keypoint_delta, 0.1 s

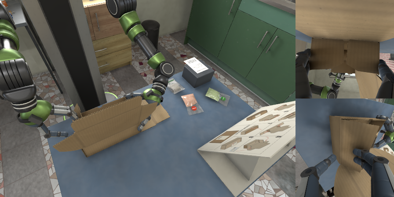R -255 522 300, 58 81 5, 67 -51 54, 41, tips 0 -30 146, 12 28 146, -12 29 146. L -54 591 413, -79 44 -43, 47 -2 -88, 126, tips 0 86 138, 12 -83 141, -12 -83 141. Base. Camera 640, 2 77 64, 100 -3 0

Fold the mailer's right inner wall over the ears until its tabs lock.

R528510523472507471487518478t500501500i500503500m500500500 L500501500499500500499501500t500467511i500531510m500530510
